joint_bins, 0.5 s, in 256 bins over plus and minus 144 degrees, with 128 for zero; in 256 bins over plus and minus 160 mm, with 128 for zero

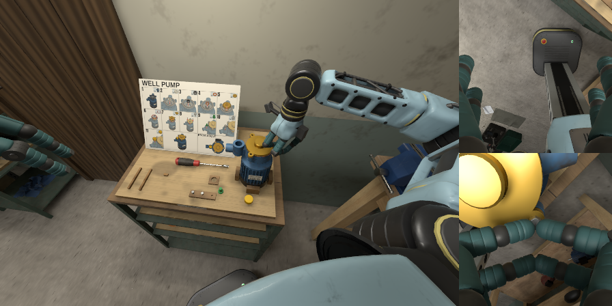R joints 98 82 -89 125 96 -97 124, 375 -317 1009, 0 0 -100, 17 -99 0, 0, tips 19 -8 109, 19 8 109, -19 5 107, -19 -6 107. L joints 152 49 -116 109 -46 100 -35, 361 196 1206, 0 0 -100, 0 -100 0, 112, tips 19 66 131, 19 -66 131, -19 -66 131, -19 66 131. Torso joints 694. Base. Head -24 49. Camera 123 -33 1392, 60 -27 -75, -41 -91 0

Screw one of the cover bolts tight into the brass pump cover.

127 127 129 128 128 128 150 0 128 128 128 128 128 128 128 128 128 128 128 128 128 128 128 128 128 128 128 255 128 128 128 128 128 128 128 128 128 128 128 128 128 128 128 128 128 128
